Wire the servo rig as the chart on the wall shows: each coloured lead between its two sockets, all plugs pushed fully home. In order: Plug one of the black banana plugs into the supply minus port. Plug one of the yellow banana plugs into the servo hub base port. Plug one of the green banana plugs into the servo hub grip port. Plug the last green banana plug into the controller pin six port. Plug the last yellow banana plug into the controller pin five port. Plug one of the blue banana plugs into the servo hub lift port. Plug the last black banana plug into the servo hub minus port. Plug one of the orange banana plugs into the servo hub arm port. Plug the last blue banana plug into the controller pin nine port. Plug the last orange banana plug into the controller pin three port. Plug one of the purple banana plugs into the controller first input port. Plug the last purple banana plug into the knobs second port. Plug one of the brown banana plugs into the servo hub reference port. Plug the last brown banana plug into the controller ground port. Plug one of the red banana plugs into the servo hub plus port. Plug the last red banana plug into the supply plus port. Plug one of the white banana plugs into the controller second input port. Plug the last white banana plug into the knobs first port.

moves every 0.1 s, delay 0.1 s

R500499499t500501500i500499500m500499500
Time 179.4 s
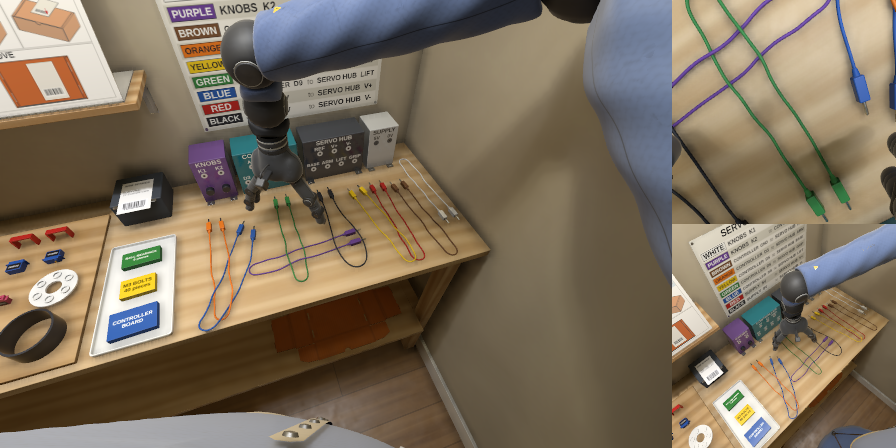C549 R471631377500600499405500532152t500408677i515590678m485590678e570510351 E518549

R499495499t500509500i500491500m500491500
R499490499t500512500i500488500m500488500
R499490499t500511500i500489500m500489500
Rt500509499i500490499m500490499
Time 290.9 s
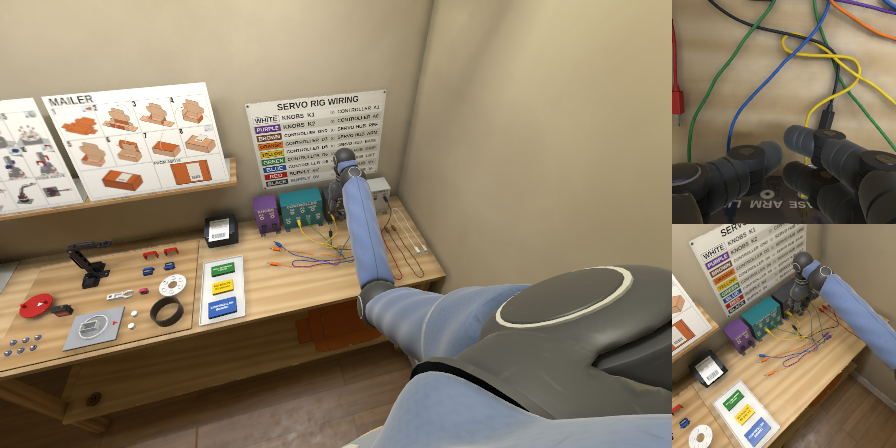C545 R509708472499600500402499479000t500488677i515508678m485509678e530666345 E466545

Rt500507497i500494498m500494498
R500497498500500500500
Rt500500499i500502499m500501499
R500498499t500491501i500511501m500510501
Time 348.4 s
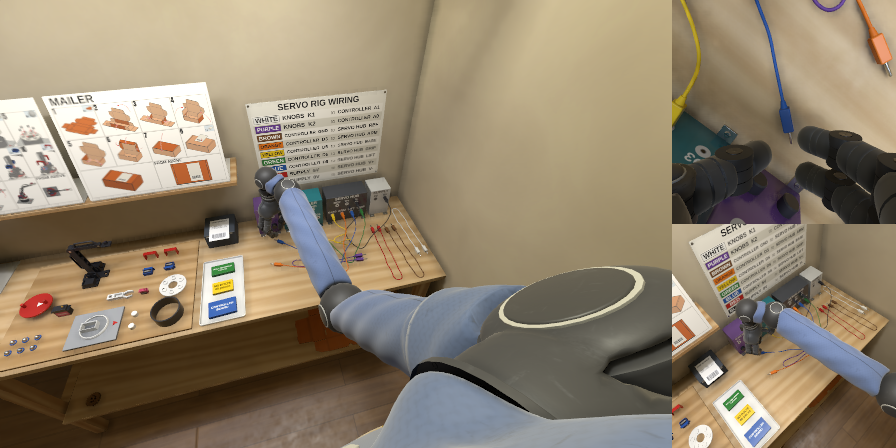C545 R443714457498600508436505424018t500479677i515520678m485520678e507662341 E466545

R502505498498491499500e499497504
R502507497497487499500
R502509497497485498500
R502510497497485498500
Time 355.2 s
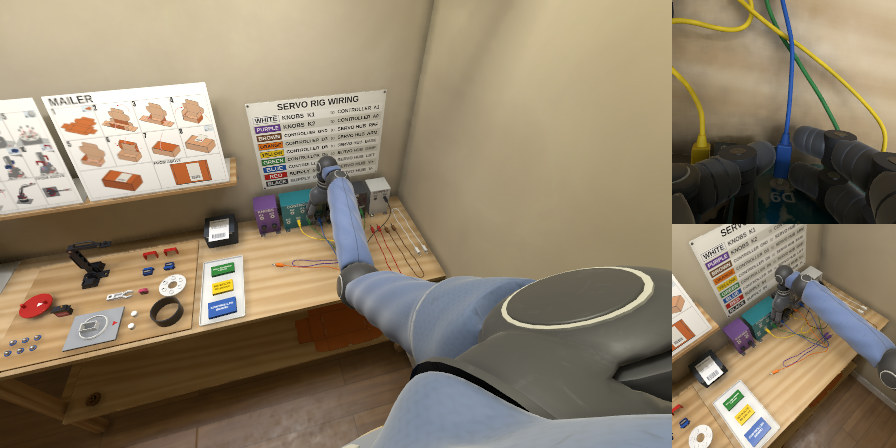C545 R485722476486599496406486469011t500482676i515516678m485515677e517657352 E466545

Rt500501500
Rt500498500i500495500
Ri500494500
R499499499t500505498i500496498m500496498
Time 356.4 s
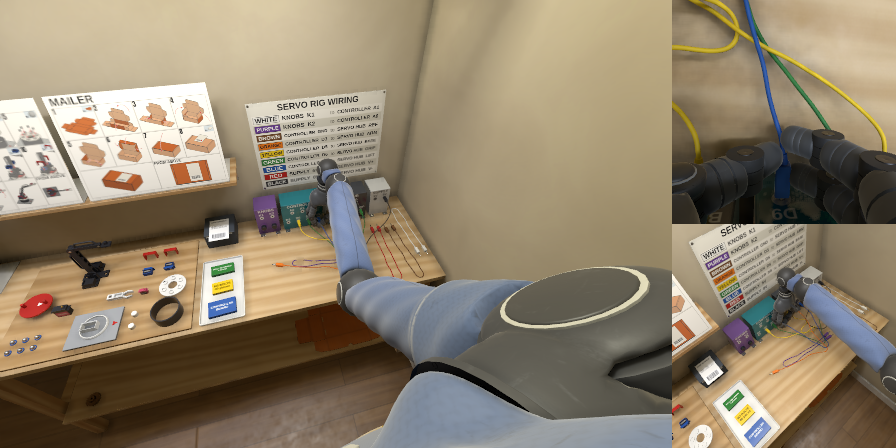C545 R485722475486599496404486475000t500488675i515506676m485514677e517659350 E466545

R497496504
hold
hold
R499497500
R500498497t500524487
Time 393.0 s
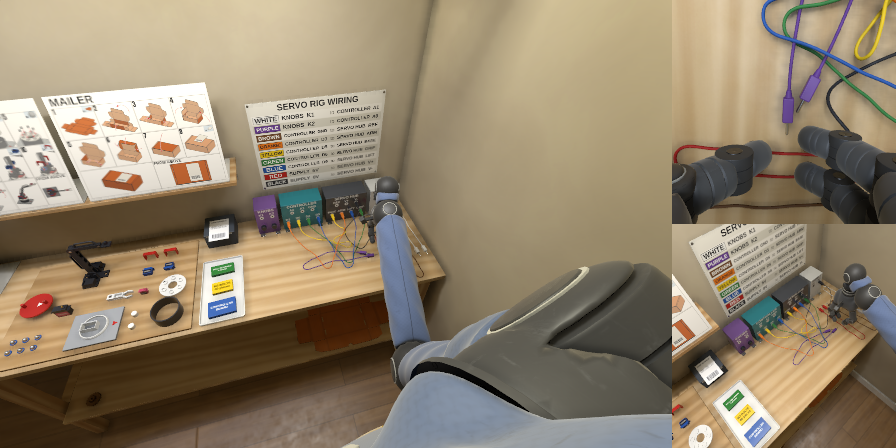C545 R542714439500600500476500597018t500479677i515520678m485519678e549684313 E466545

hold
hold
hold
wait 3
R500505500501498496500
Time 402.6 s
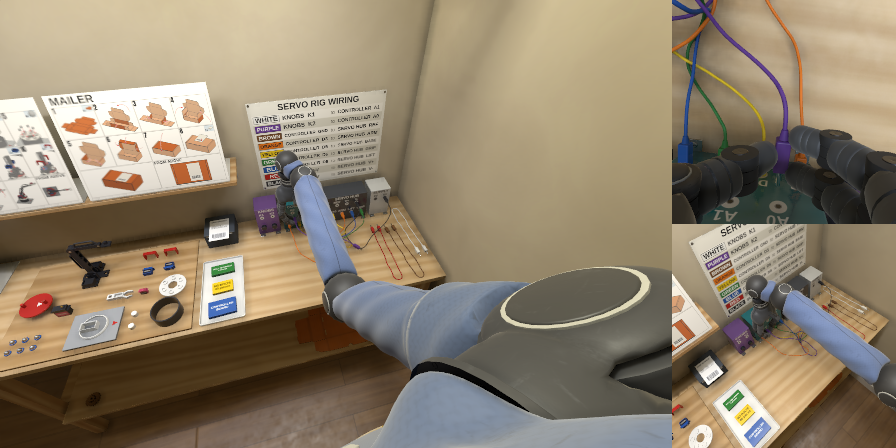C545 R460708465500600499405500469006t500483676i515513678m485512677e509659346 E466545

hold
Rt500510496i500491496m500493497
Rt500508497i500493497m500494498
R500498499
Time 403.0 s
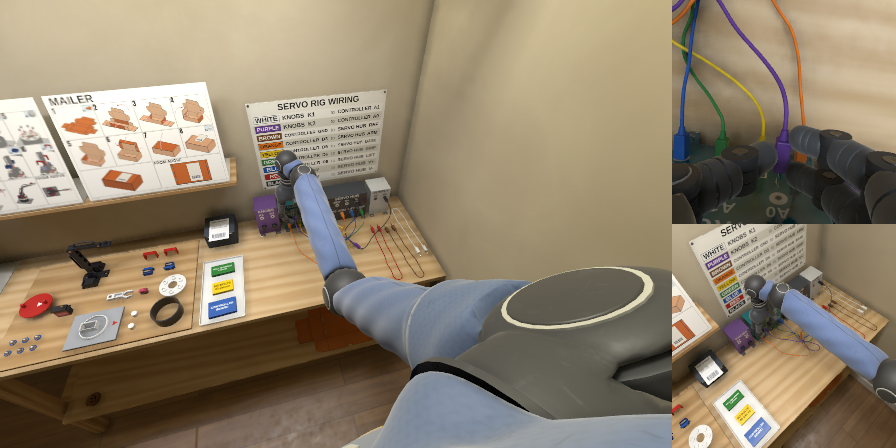C545 R460708467500600500405500469007t500483676i515513678m485512677e509658348 E466545

hold
hold
R499498500502499500500
R499498500504499501500
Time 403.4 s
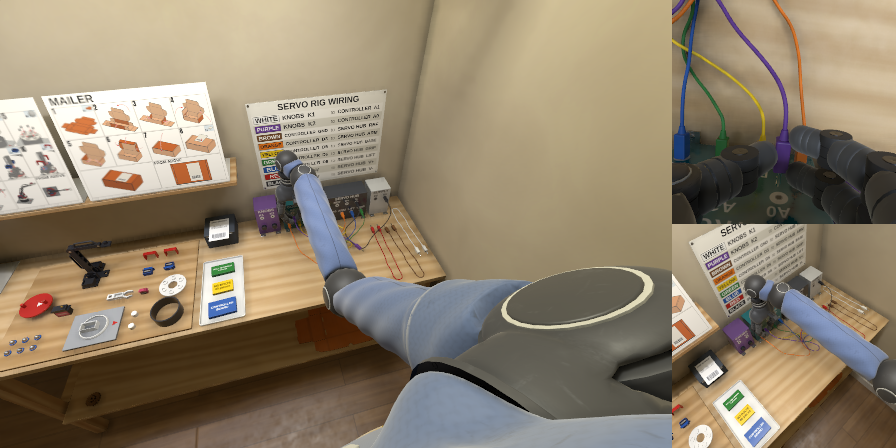C545 R460708467500600500405500469007t500483676i515513678m485513678e509658348 E466545

R499498500505500502500
R499498500505500502500
R499498500504500501500
R498498502
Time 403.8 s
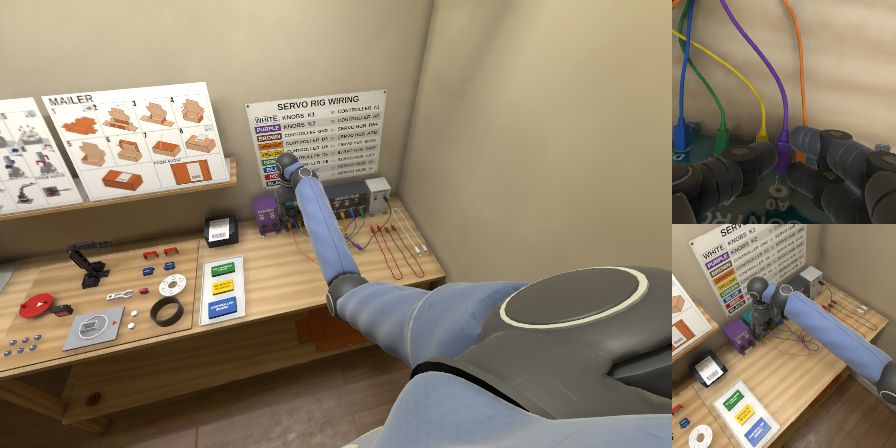C545 R459708468497600507405500468007t500483676i515513678m485513678e511660346 E466545

R498499504501500500500
R498499504
R499498502
hold
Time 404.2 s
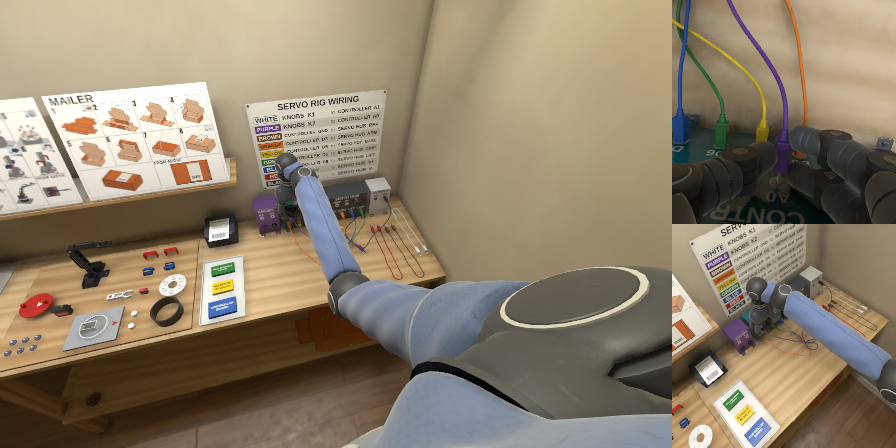C545 R458709470497600508405500468007t500483676i515513678m485513678e512660347 E466545

Ri500492497m500492497
Ri500493497m500493497
hold
Rt500511496i500490496m500490496
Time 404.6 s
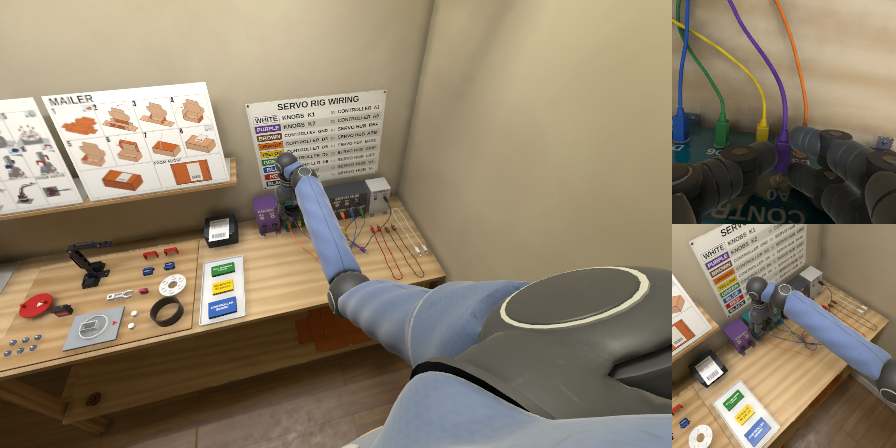C545 R459709470497600508405500468007t500483676i515513678m485513678e512659347 E466545

R499497501t500517493i500485494m500485494
R499497503t500518492m500485493
R499497504t500520491i500483493m500483493
R499498503t500514494i500489495m500489495
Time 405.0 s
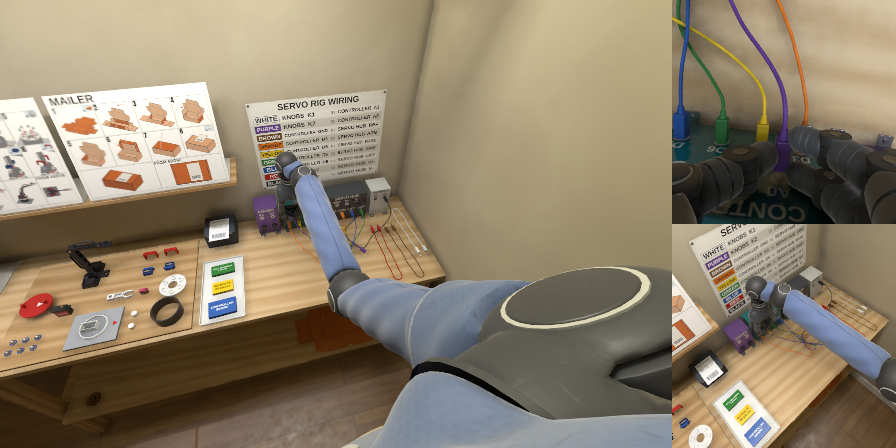C545 R458708471497600508405500468006t500484676i515513678m485512678e512659348 E466545

R500498501t500503499i500497499m500497499
R500498498t500499500i500501500m500501500
R500498498t500497500i500502500m500502500
Ri500502500m500502500
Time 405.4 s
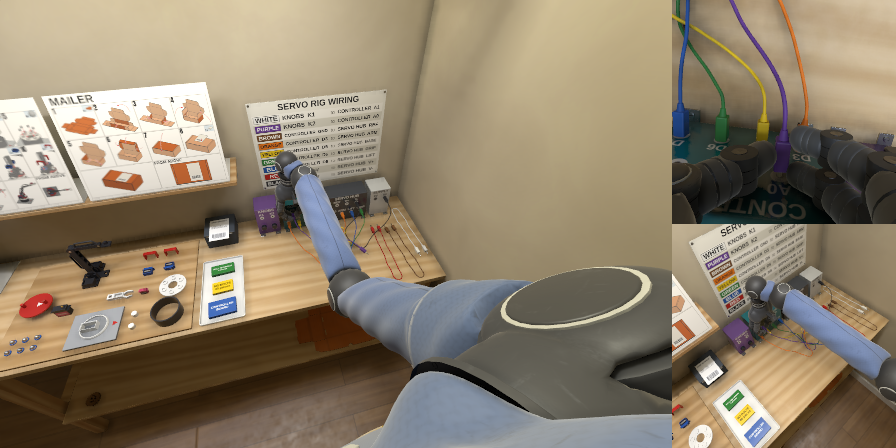C545 R458708471497600509405500468009t500482676i515514678m485513678e512658348 E466545

hold
R500499496499501500500
R502502490494504499500m500501500
R503503486492506498500t500504500i500496500m500495500
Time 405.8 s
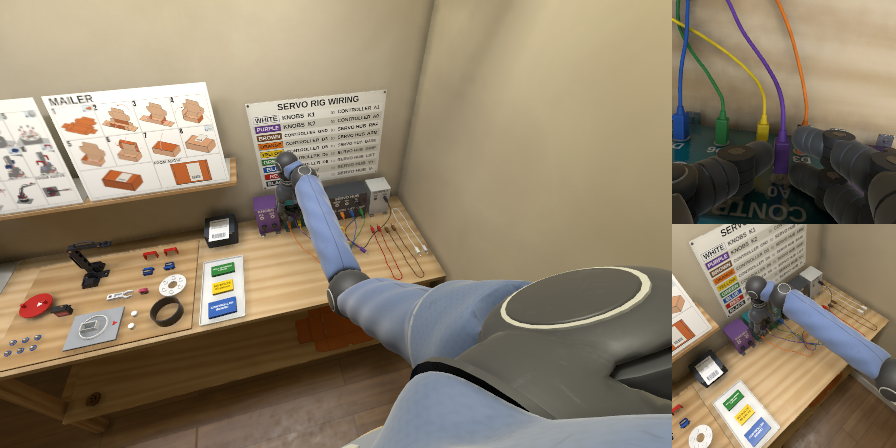C545 R459709470498600507405500470012t500481676i515515678m485515678e512659348 E466545

R502501490495504498500t500504501
R501499495t500499501i500496500
Ri500495500m500500499
R500499499m500501499
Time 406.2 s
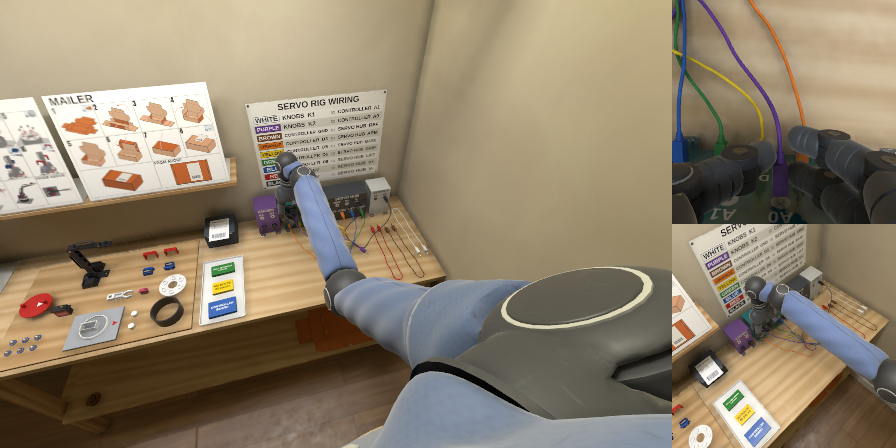C545 R460710467500600500403500474008t500482677i515511678m485513679e510658348 E466545

Rt500502499i500498500m500497499
Rt500514495i500493497m500488496
R499497499t500524489i500486492m500480492
R499497500t500528486i500482490m500476489
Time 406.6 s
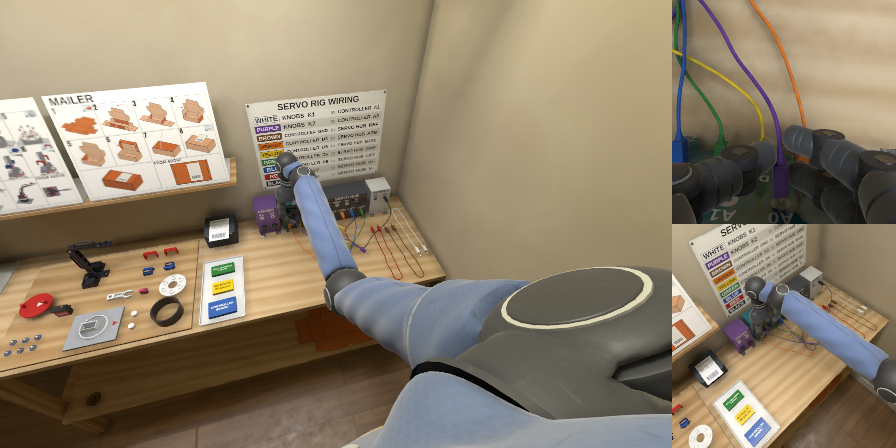C545 R460710467500600500403500474003t500484676i515507677m485512678e510658348 E466545

R499497502i500483491
R498497504
R498496505
R497496506
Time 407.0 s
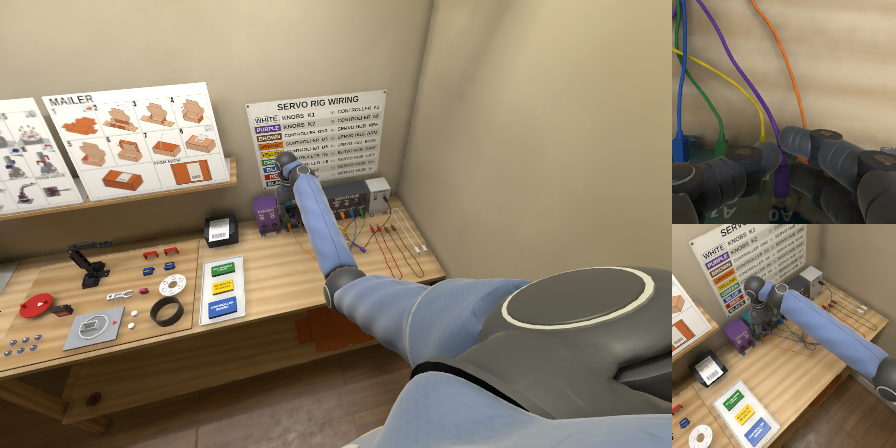C545 R459710468500600500403500474000t500486675i515505676m485512678e509657350 E466545

R497496506
R497496506
hold
hold
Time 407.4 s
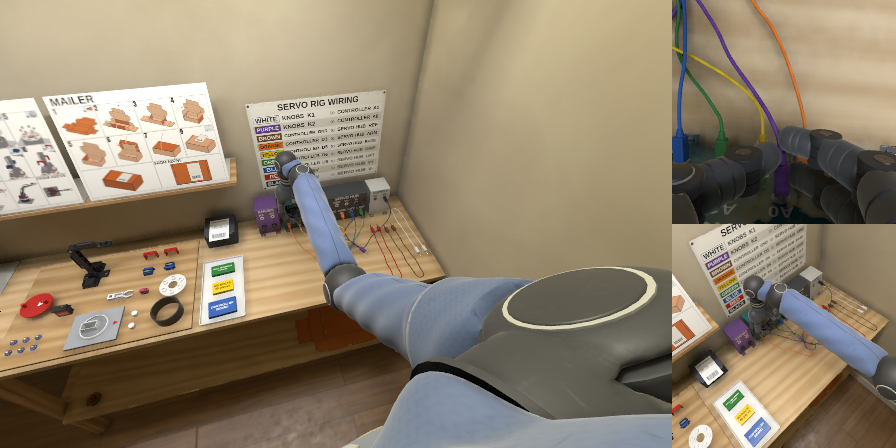C545 R459710469500600500403500475000t500487675i515505676m485513678e509656351 E466545

hold
hold
hold
R500497500
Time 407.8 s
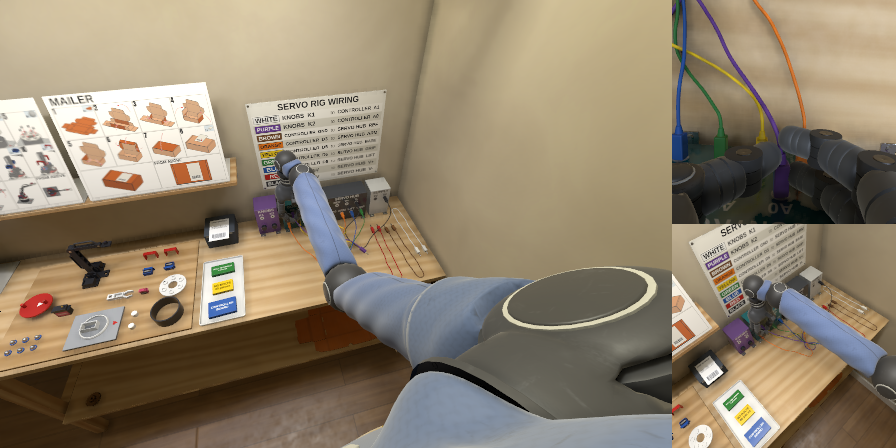C545 R459710469500600500403500475000t500487675i515505676m485512678e509656351 E466545

R501497498
R500497498t500517491i500492495m500483492
R500497498500500500500t500503498i500505500m500497497
Rt500494501i500513502m500506499
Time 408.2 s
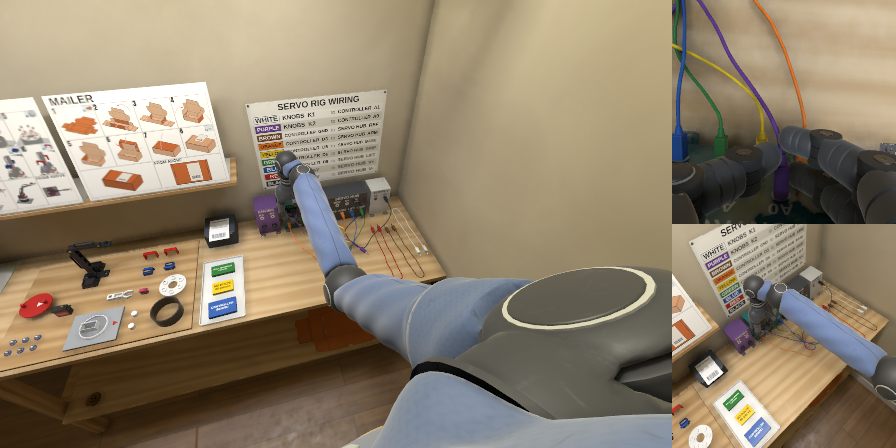C545 R459710469500600500403500475000t500486675i515506676m485513678e509656350 E466545

Rt500492502i500514503m500507500
Rt500492502i500512502m500507500
Rt500495501i500505501m500504500
Rt500499500m500501500
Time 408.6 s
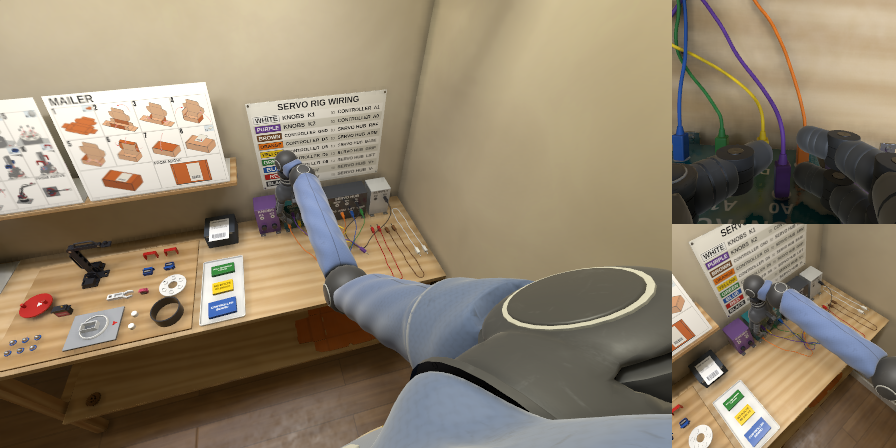C545 R459710469500600500403500475019t500479677i515520678m485520678e509656350 E466545

hold
Ri500499500
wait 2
R500496497
R501485493
R503475490500502500500
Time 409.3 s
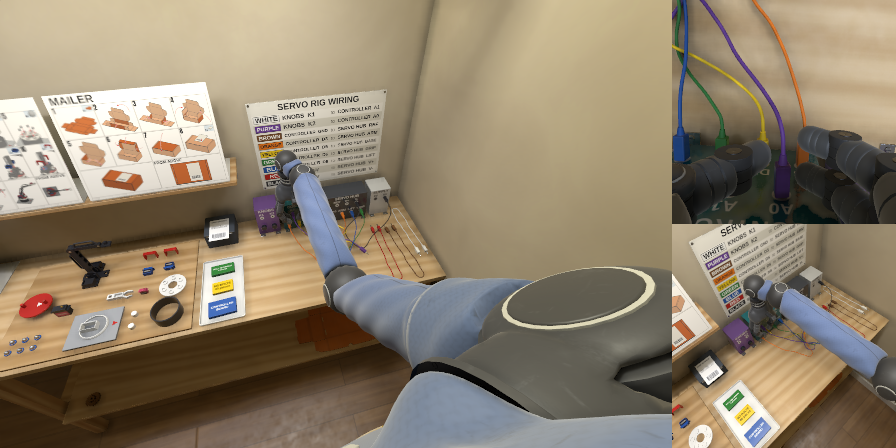C545 R459709468500600500403500475019t500478677i515520678m485520678e509656349 E466545

R509477489500507500500
R515485489500513500500
R518494491500517500500
R518499493499518499500
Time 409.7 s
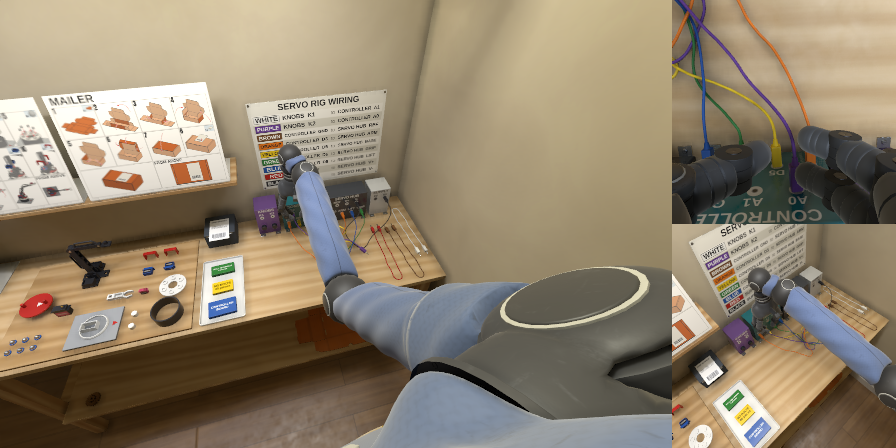C545 R464701464499600501401499489019t500478677i515520678m485520678e509660345 E466545

R518500493499518499500
R518500493500518500500
R518500492500518500500
R518499492500518500500
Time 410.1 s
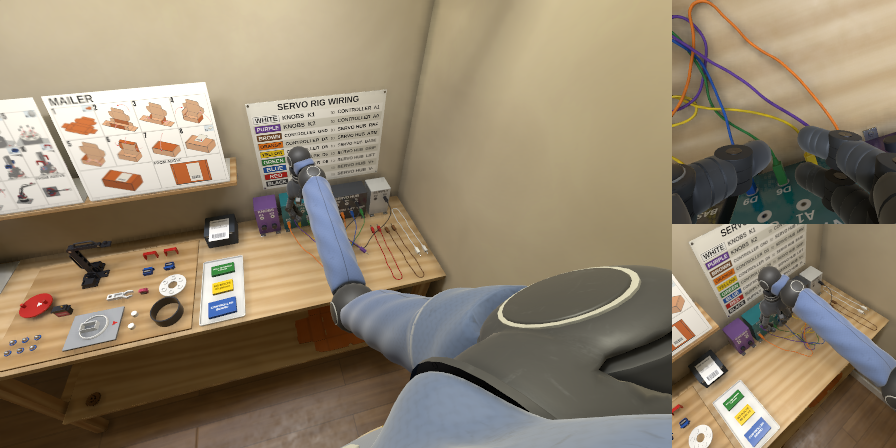C545 R472701461499600500401499517019t500478677i515520678m485520678e514664342 E466545

R518500492500518500500
R517500493500518500500
R517501493500518499500
R518500493499518499500
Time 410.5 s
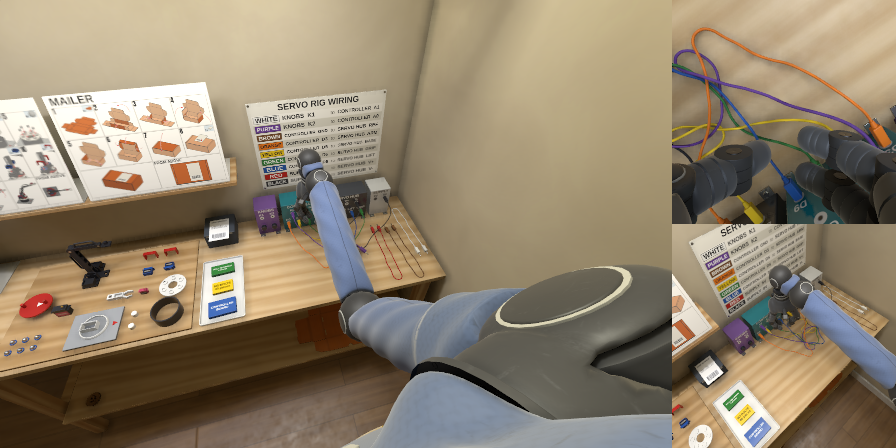C545 R480702459499600501410499544019t500478677i515520678m485520678e519668338 E466545

R519499493500517500500
R518500492500517500500
R517500492500518500500
R517500493500518500500
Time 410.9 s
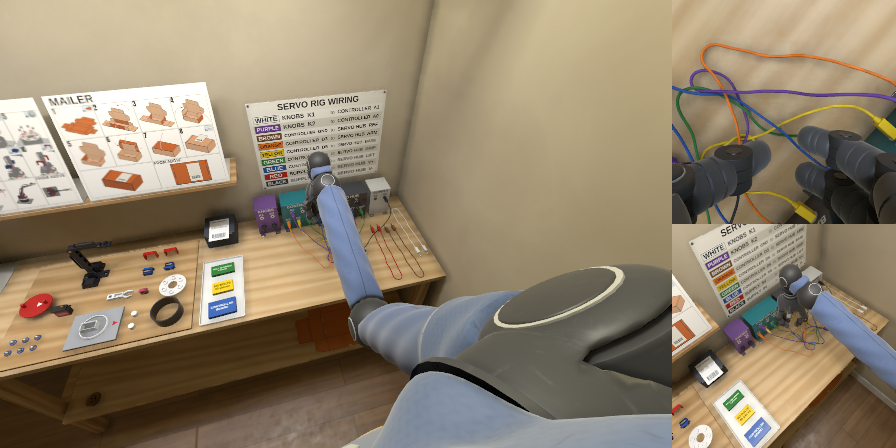C545 R488702456499600501425499567019t500478677i515520678m485520678e525671335 E466545

R518501493500518500500
R518500493500518500500
R518500492499518500500
R518499493499518500500
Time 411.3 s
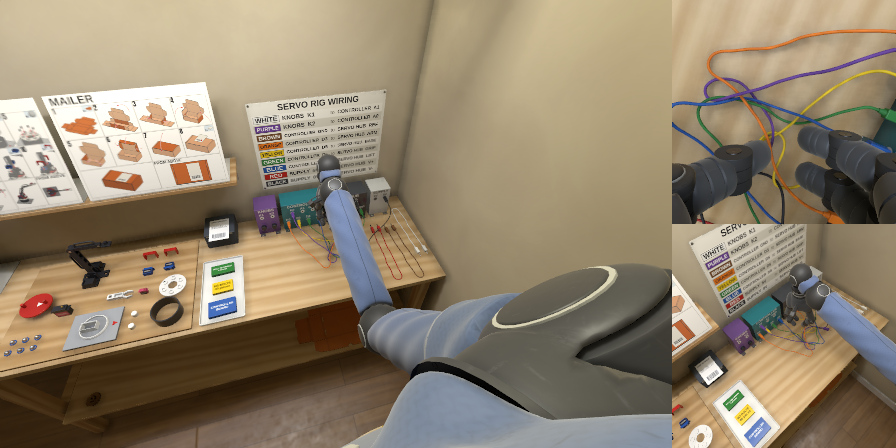C545 R496704453499600501447499585019t500478677i515520678m485520678e530673333 E466545

R517500493500518500500
R517500492500517499500
R518500492500517499500e518502500
R518500493500518500500e517501500
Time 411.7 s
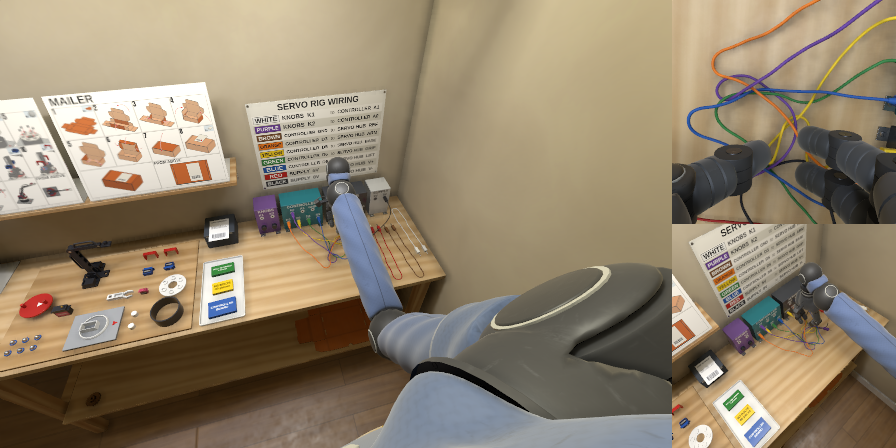C545 R504704451500600501472499596019t500478677i515520678m485520678e537675330 E466545

R518500493500518500500
R518499493500518500500
R518500493500518500500
R517500493500518500500
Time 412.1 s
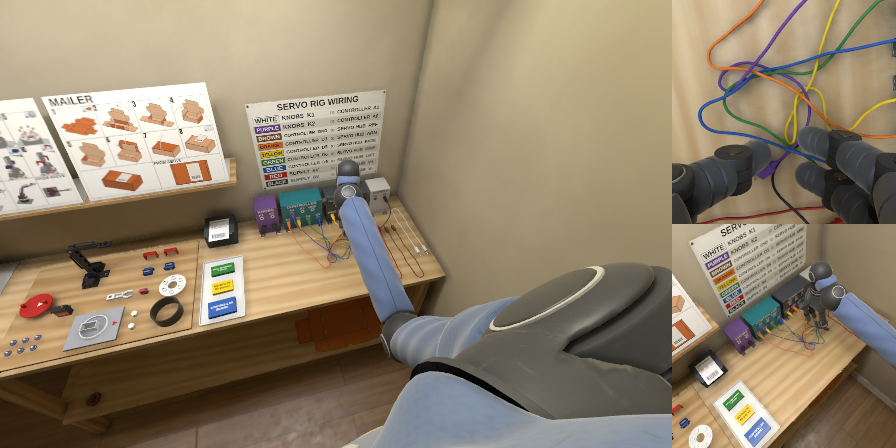C545 R512705448500600501500499600019t500478677i515520678m485520678e544677329 E466545

R517499493500518500500
R518500493499517500500
R518501492499518500500
R518500492500518500500
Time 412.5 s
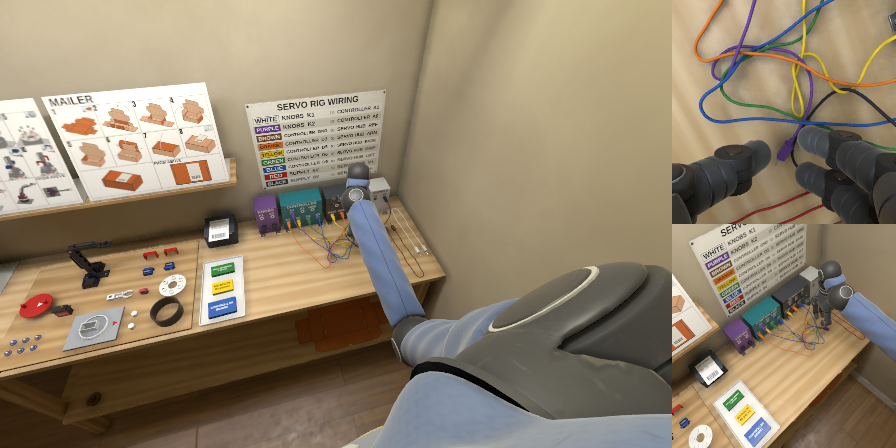C545 R520706446500600501528499596019t500478677i515520678m485520678e551678327 E466545

R518499493500518500500
R518499493500518500500
R517500493500517500500
R516500493500517500500
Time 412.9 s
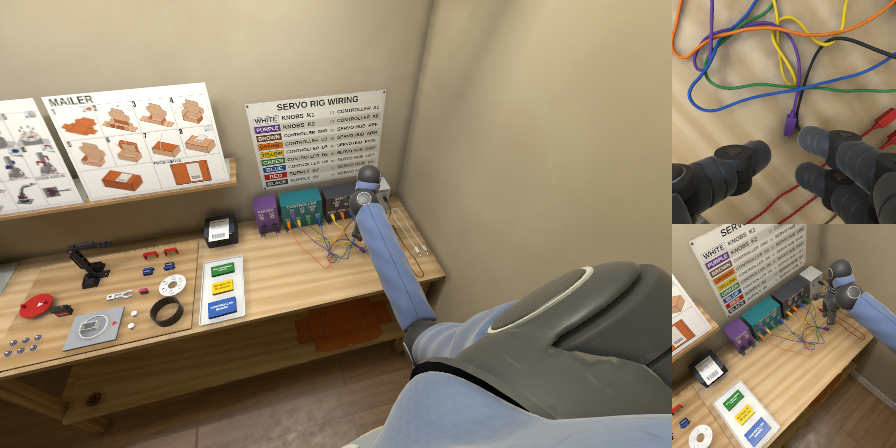C545 R528706443499600501553499585019t500478677i515520678m485520678e558678325 E466545

R514500494500514500500
R510499495500509500500
R504498497499505499500
hold
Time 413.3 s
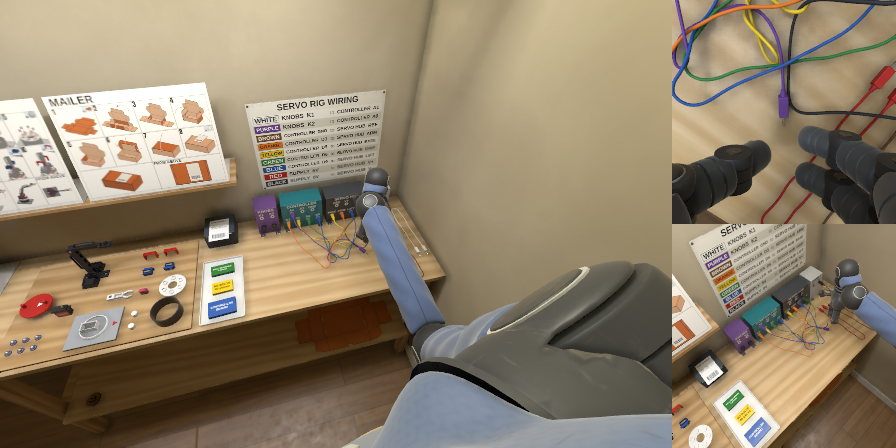C545 R534707441500600501568499573019t500478677i515520678m485520678e563679323 E466545

R500498499500500500500
hold
hold
R501510497500496500500
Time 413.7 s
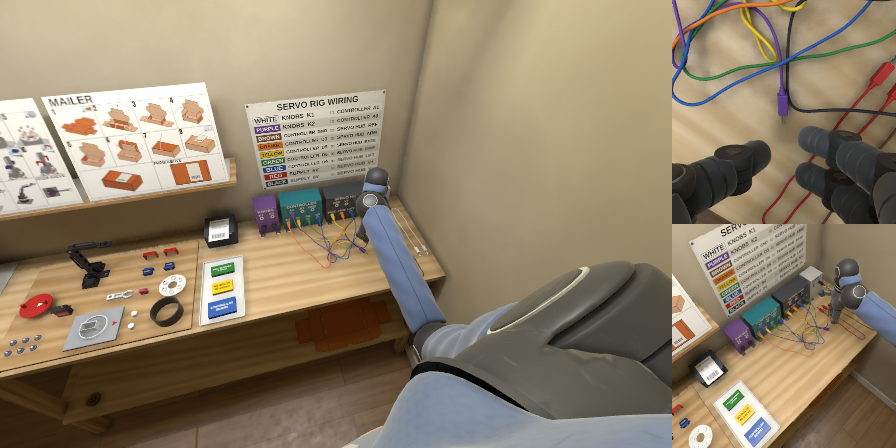C545 R534707441500600501568500573019t500478677i515520678m485520678e563679323 E466545

R504522496500492500500
R504529496500492500500
R504530497500492499500
R503527497500495499500
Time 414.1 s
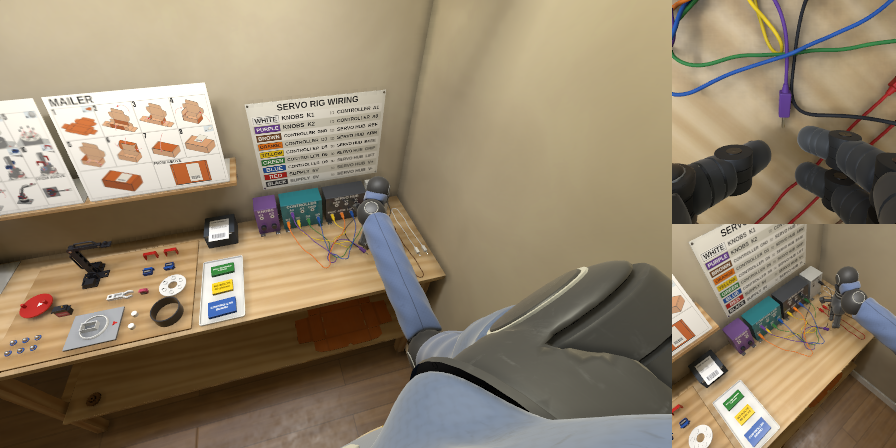C545 R535717440499600500561500580019t500478677i515520678m485520678e560681320 E466545

R501523498
R499520498
R498517499
R495508503
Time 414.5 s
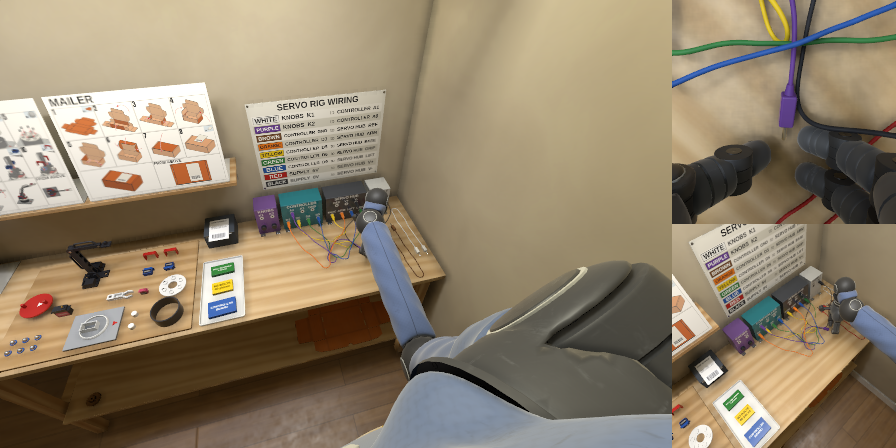C545 R536728440500600499558501581019t500478677i515520678m485520678e555682316 E466545

R491501505
R489499507
R489498507
R490498507
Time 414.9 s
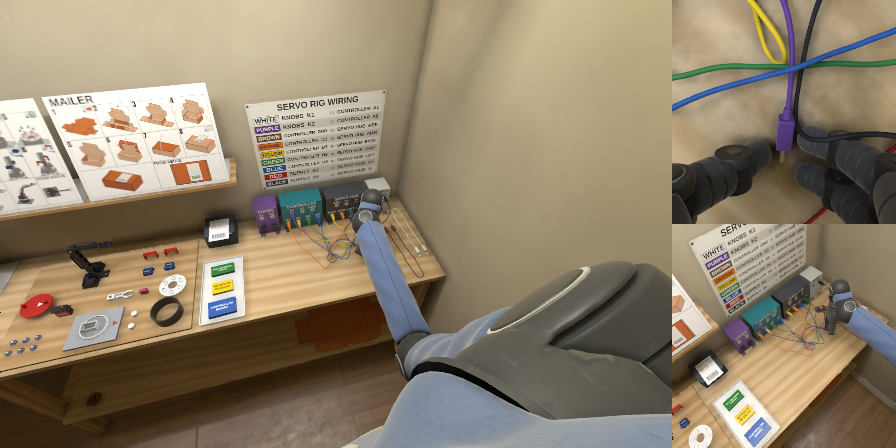C545 R532730443500600500558500581018t500479677i515519678m485520678e553682318 E466545

R491498507
R494498503
hold
hold
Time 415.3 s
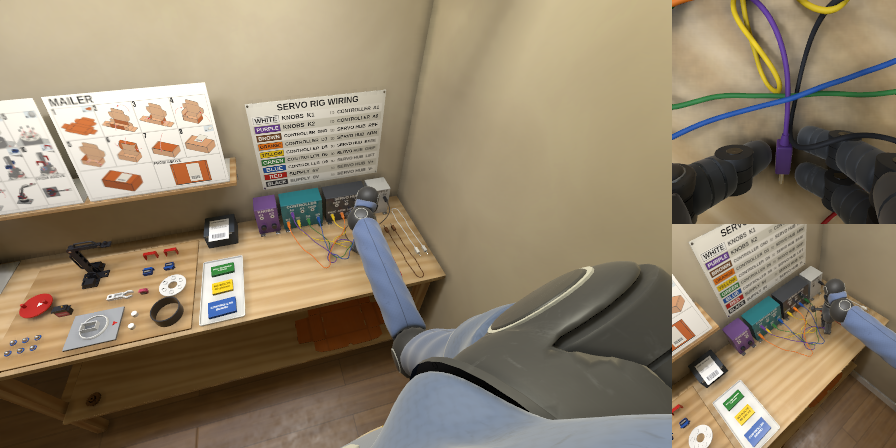C545 R529730445500600500558500581018t500479676i515520678m485520678e551681321 E466545

hold
R500499499500498500500
R501500498500496500500
R501501498
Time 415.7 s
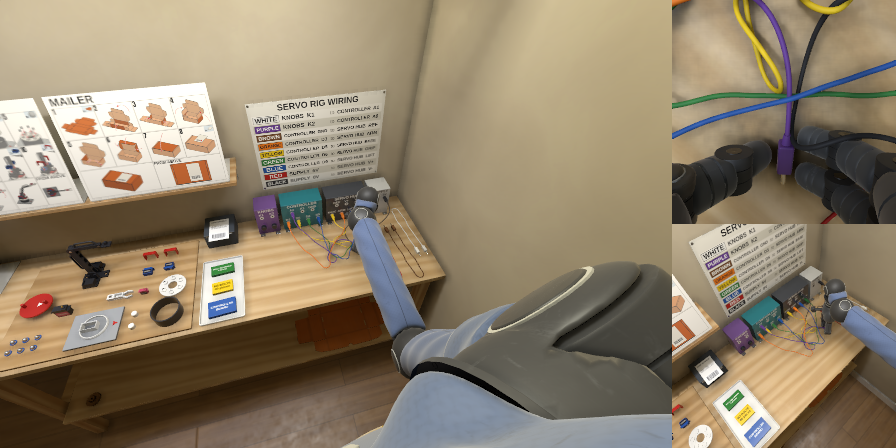C545 R529730445500600500556500583018t500479677i515520678m485520678e550681321 E466545

R500502498
hold
R500502499t500504500i500496500m500496500
Ri500495500
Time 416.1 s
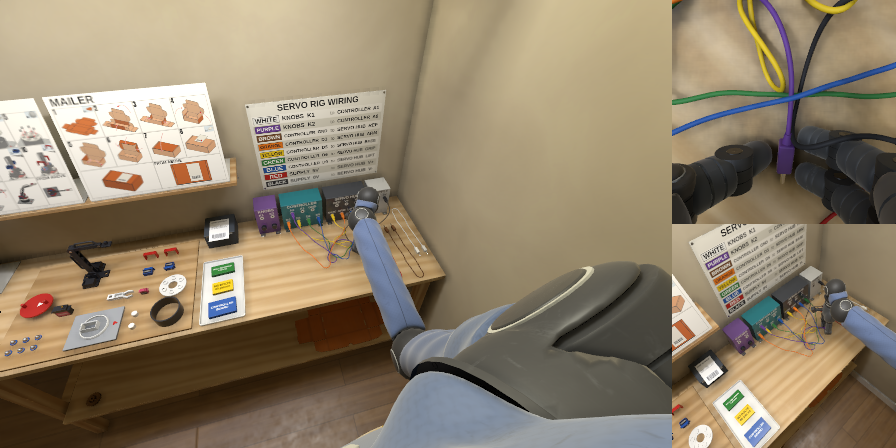C545 R529730445500600500555500583018t500479676i515520678m485520678e550681321 E466545

Ri500495500m500495500
Rt500505500i500495500m500495500
Rt500505500i500495500m500495500
Ri500495500m500495500
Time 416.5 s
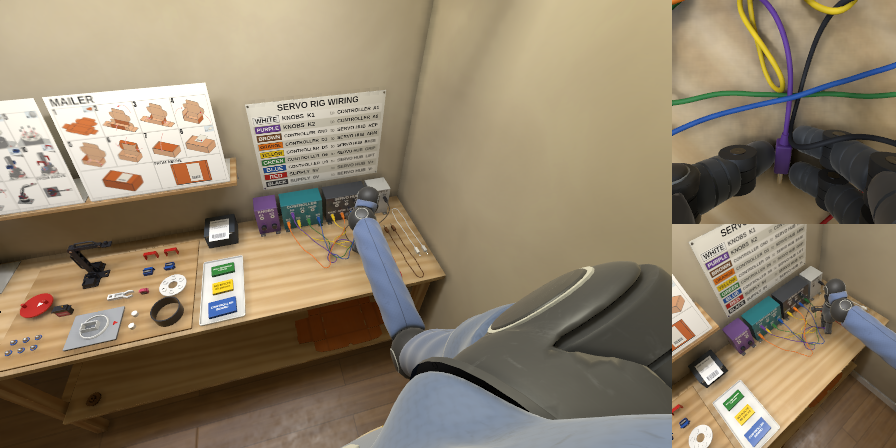C545 R529730446500600499555501583010t500482677i515515678m485515678e550681321 E466545

Rt500501500i500499500m500499500
Rt500505498i500496498m500497498
Rt500509497i500493498m500494498
Rt500511496i500492497m500493497
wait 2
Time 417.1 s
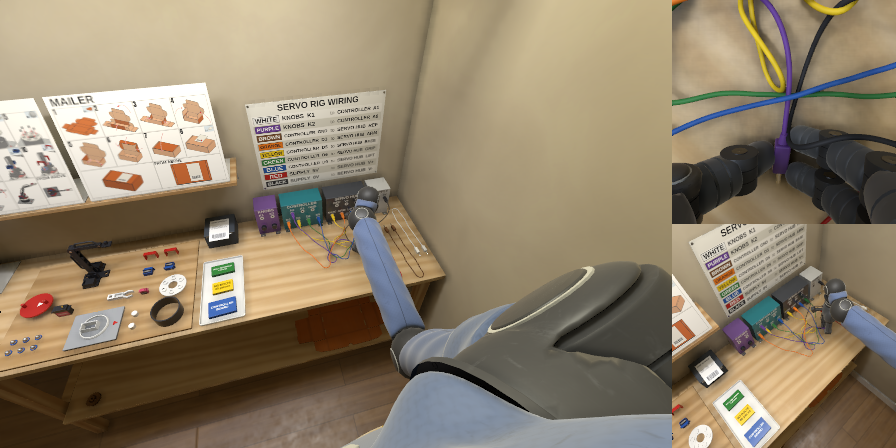C545 R529730446500600499555501583007t500483677i515513678m485512678e550681321 E466545

R504498495501499500500
R508493492501498500500t500512496i500491497m500492497
R513489489501497499500t500513495i500491496m500491497
R516489486500497499500i500490496
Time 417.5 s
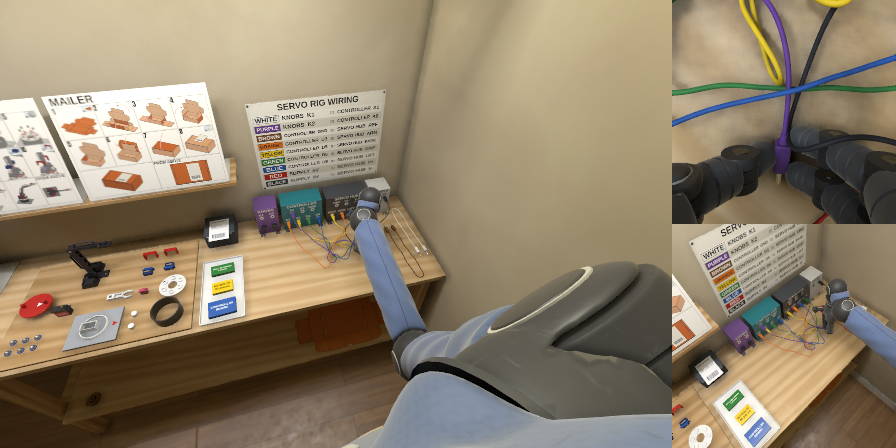C545 R531729444500600500554500584007t500483677i515513678m485512678e551681319 E466545

R516491485500497500500
R513493488500497500500
R507496493
hold
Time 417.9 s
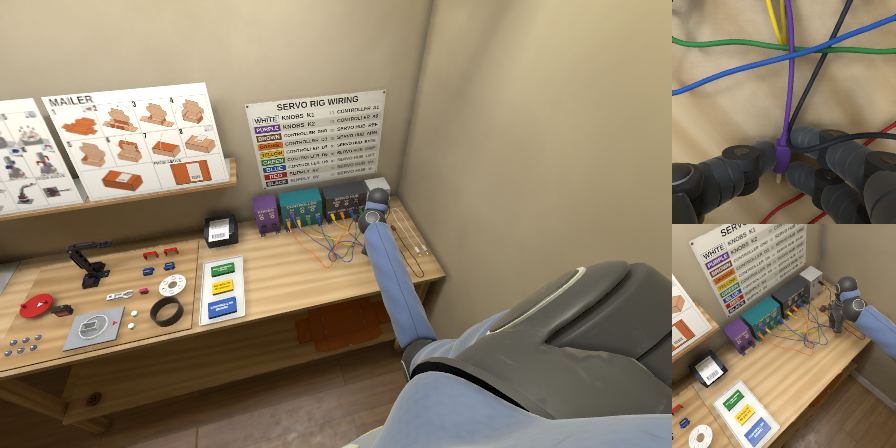C545 R537725439500600500550500587007t500484677i515513678m485513678e556683314 E466545

R500498499
hold
R501499498
R502503497
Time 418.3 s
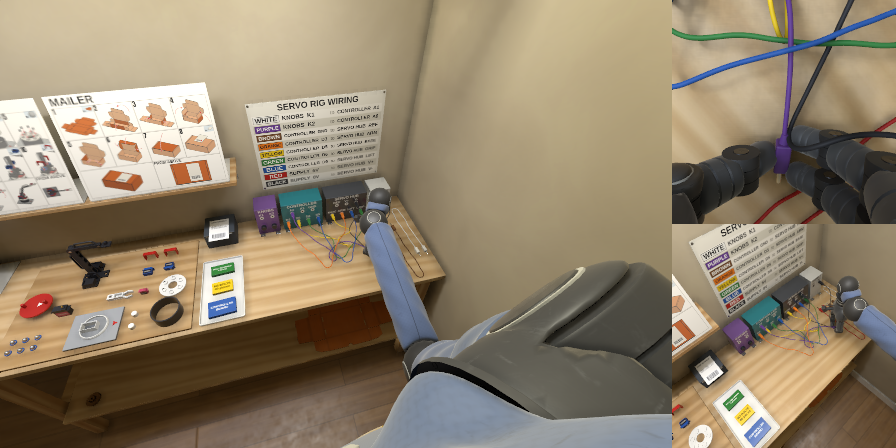C545 R538725438500600500550500587007t500484677i515513678m485513678e557683314 E466545

R503508496
R502509497
R501507497t500512495i500490496
R500503498t500508496i500495497m500495497
